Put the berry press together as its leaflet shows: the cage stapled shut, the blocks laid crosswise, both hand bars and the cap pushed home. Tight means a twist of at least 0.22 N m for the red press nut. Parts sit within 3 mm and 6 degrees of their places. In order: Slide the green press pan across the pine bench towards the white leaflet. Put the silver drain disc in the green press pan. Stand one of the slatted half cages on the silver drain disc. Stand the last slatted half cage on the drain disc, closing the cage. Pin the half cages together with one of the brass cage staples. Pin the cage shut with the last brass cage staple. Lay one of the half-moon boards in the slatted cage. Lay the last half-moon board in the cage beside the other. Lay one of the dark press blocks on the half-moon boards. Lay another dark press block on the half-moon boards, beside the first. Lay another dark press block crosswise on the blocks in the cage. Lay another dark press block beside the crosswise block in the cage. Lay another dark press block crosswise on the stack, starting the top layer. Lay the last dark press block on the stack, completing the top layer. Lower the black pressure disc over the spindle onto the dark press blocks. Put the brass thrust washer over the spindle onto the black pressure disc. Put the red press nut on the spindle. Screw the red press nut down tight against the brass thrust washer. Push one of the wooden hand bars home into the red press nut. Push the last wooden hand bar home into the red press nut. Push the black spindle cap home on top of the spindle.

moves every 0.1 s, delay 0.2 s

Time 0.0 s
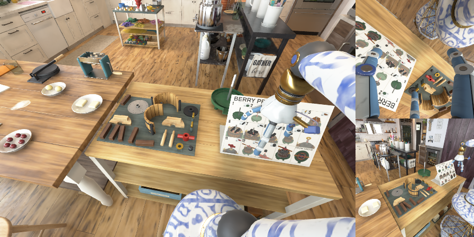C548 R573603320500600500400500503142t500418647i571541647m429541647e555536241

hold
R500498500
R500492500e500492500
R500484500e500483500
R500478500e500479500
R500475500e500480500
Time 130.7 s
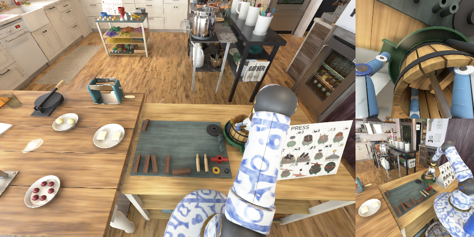C548 R600681373500600504518496598103t500435647i548527646m449529647e564568318

Ri506503500m500494499
hold
R500500500
Ri499495499m499503500
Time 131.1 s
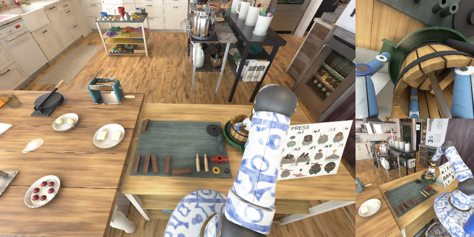C548 R600681373500600504517496598104t500435647i550531647m449527647e564568318

Ri498492498m497505500
Ri499491498m496507500
Ri499493498m496505500
Ri502496499m496502499
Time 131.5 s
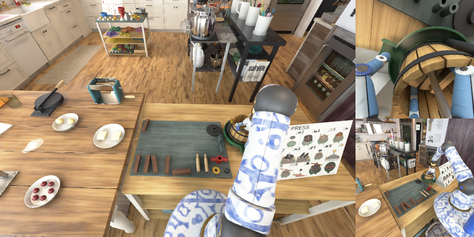C548 R600681373500600504518496598103t500435647i549529647m450527647e564568318

Ri504501500m497498498
R500500501501499500500
R501500503504499499500
R501501505506500498500
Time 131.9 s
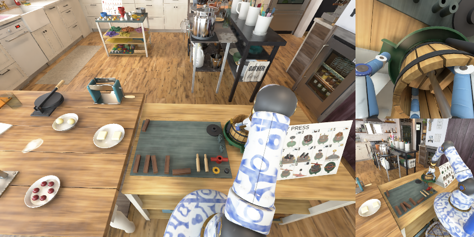C548 R600681373500600504518496598103t500435647i548525646m449531647e564568318

R501501506507500498500i502505500m499498500
R501502505507500499500i502508500m499497500
R502503505507500499500i503510500m500496500
R502502504506500499500i501503500
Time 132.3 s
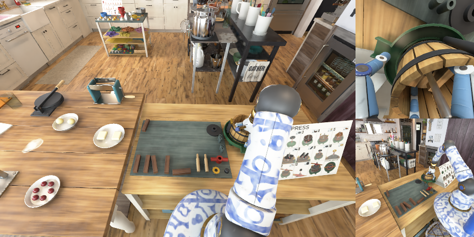C548 R600681375502599512517488598103t500435647i549526646m448528646e565566316

Ri500497500m501499500
Ri499495500m501502500
R500500500m501505500
Ri499498500m501506500
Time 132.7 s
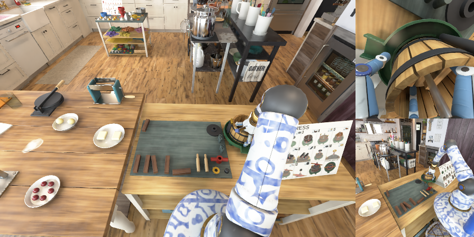C548 R601682377503598520517480596105t500435647i551533646m449525646e566565315

Ri485491500m516494500
Ri483490500m516491500
Ri487492500
Rm505496500
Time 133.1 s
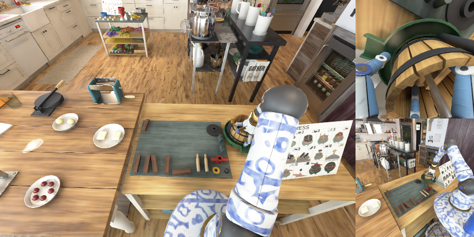C548 R601682377503598520517480596100t500435647i547528647m453528647e567565315

hold
hold
hold
hold
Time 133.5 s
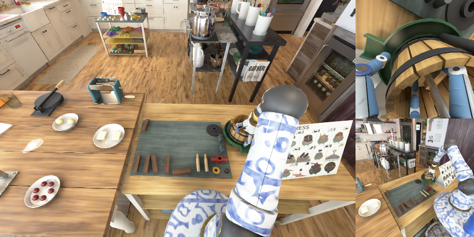C548 R601682377503598520517480596080t500435647i535520647m466520647e567565315

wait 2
R500493500
R500485500
R500476500
R500471500
R500474500
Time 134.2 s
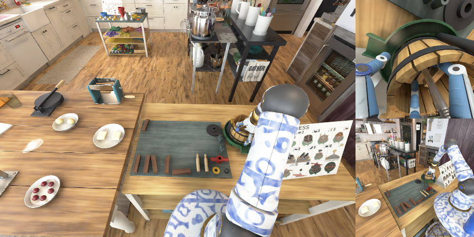C548 R601679377503598520517480596080t500435647i535520647m466520647e566563313

R500480500
R500486500
R500491500
R500495500
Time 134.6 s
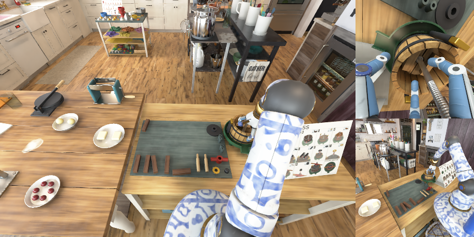C548 R601668377503598520517479596080t500435647i535520647m466520647e563558309

R500497500
hold
hold
hold
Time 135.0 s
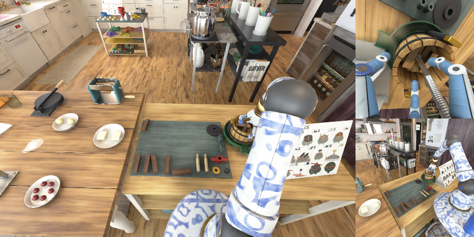C548 R601665377503598520517480596080t500435647i535520647m466520647e563557308

R500488500t500512500i495497500m505497500
R497476498t500517500i490494500m510494500
R484472486500498500500t500516500i489494500m510494500
R470475473500496501500t500512500i495498500m505497500
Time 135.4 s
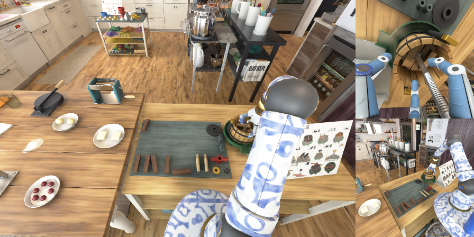C548 R601661377503598520517480596072t500442647i532518647m468519647e562556307

R459486465499496502500t500512500i496498500m503498500
R454497462499496502500t500512500m502499500
R451502462499495503500t500513500
R449503463498494503500t500507500
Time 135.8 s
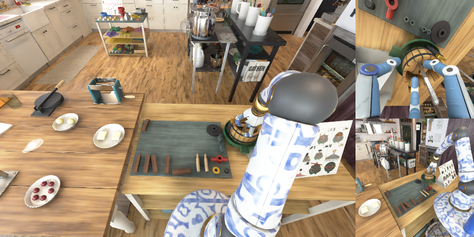C548 R586653365501598521513479597048t500460647i524514647m476514647e555546296

R449504465498494503500t500508498i490494496m511494496
R447504467499495503500t500503500i500499500m500499500
R446503469499495503500t500505499i497498499m503498499
R445503470498494503500t500502501i505503502m495503502
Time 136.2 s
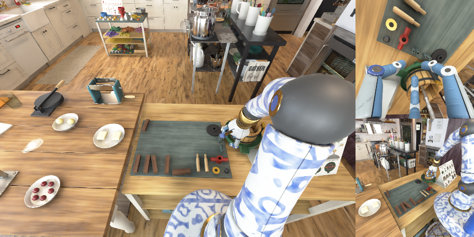C548 R564655349496598520505480598032t500471646i519511645m482511645e548539282

R443504473498494504500t500501500
R442504476499494504500i503502501
R441504479500494503500
R440504482500494504500
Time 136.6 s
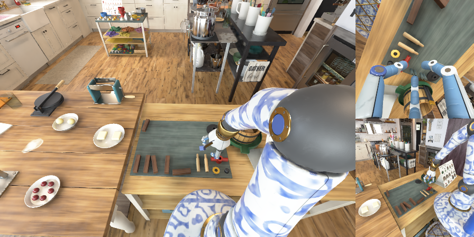C548 R539656337491598518498481598035t500474647i522513647m478513647e542535272

R439504485499493504500
R438503488499493504500
R437504492500494504500
R437504496500494504500
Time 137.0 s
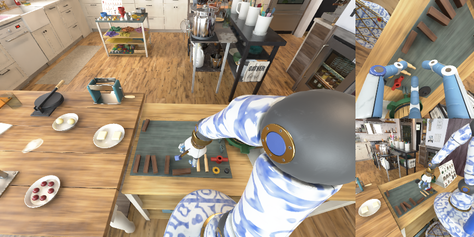C548 R513658330486597517489481598036t500474646i523513647m477513647e537535268

R437504499500494504500
R439507502500494505500
R449522503500495504500
R463537503501496503500
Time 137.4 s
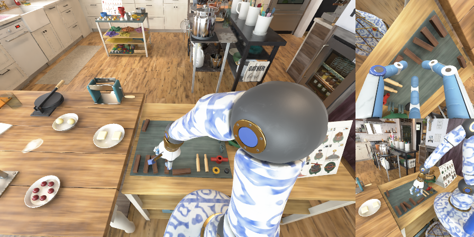C548 R486660329480597516482480596036t500474646i523513647m477513647e530536275

R480540502
R494535500
R500526499
R501517499
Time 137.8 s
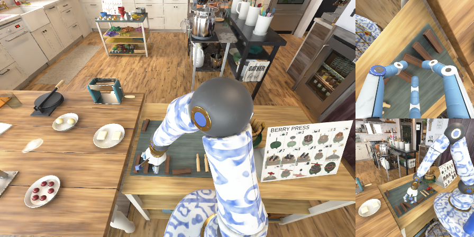C548 R473675330477596515478479595036t500473646i523513647m477513647e519544289

R500510500
R500505500
R500502500
hold
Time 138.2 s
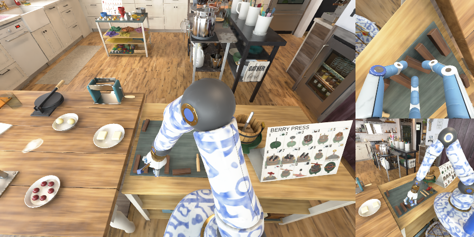C548 R473681330476596516478479595036t500473646i523513647m477513647e515548295

hold
Rt500487500
Rt500475502
Rt500472502
Rt500472499
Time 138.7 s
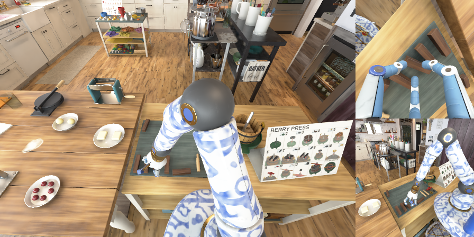C548 R473682330476596516478479595039t500470647i523513647m477513647e515549296

Rt500472496
Rt500472493
Rt500475491
Rt500481492
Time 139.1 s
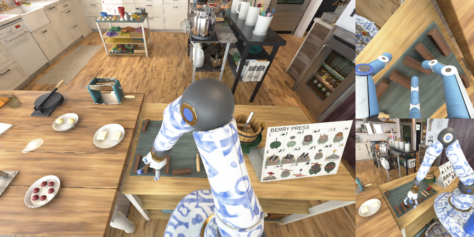C548 R473682330476596516478479595063t500433647i523513647m477513647e515549296

Rt500487495
Rt500491497
Rt500492497
Rt500491495
